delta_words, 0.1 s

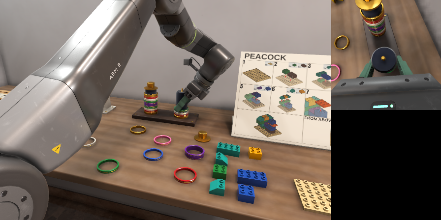R 67 285 804, -52 82 25, 45 1 89, 55. Base. Camera 344, 1 35 94, 100 -2 0

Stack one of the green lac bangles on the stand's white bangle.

R down 3 close 6 B500500500
